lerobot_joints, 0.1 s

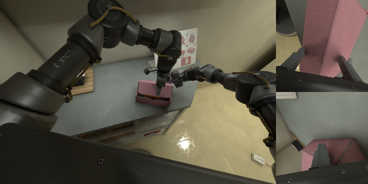R joints 78 18 -118 51 -13 46 -9, 660 -79 61, 0 79 -61, -34 -58 -74, 0. L joints 103 -10 -117 76 -65 19 87, 532 -32 156, 0 1 -100, 100 1 0, 86. Torso joints 827. Base. Head 11 54. Camera 121 14 653, 57 12 -81, 20 -98 0
{"right_j1.pos": 77.9, "right_j2.pos": 18.1, "right_j3.pos": -118.1, "right_j4.pos": 51.1, "right_j5.pos": -13.1, "right_j6.pos": 45.5, "right_j7.pos": -8.9, "right_grip.pos": 0, "left_j1.pos": 103.2, "left_j2.pos": -9.6, "left_j3.pos": -117.3, "left_j4.pos": 76.1, "left_j5.pos": -64.5, "left_j6.pos": 19.5, "left_j7.pos": 87.1, "left_grip.pos": 79, "t1.pos": 827.3, "forward.pos": 0.0, "left.pos": 0.0, "turn_left.pos": 0.0, "pan.pos": 11.5, "tilt.pos": 54.3}

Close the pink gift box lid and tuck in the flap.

{"right_j1.pos": 77.8, "right_j2.pos": 18.0, "right_j3.pos": -118.1, "right_j4.pos": 50.9, "right_j5.pos": -13.1, "right_j6.pos": 45.6, "right_j7.pos": -8.9, "right_grip.pos": 0, "left_j1.pos": 103.4, "left_j2.pos": -8.8, "left_j3.pos": -117.2, "left_j4.pos": 84.0, "left_j5.pos": -63.1, "left_j6.pos": 5.9, "left_j7.pos": 93.7, "left_grip.pos": 58, "t1.pos": 827.2, "forward.pos": 0.0, "left.pos": 0.0, "turn_left.pos": 0.0, "pan.pos": 11.3, "tilt.pos": 54.3}
